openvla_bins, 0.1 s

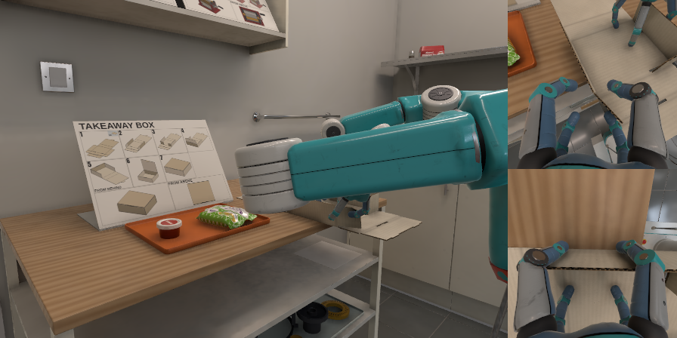R 256 93 1029, 11 96 26, -4 26 -96, 90, tips 0 -52 123, 51 0 123, 0 52 123, -51 0 123. L 204 87 791, -20 60 78, 54 -59 60, 61, tips 0 37 123, 37 0 123, 0 -37 123, -35 0 123. Base. Camera 275, 0 -99 -16

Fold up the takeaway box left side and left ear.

128 128 128 128 128 128 175 128 128 128 128 128 128 128 128 128 128 128 128 130 125 135 127 102 124 122 128 128 128 128 128 128 128 128 128 128 128 128 128 128 128
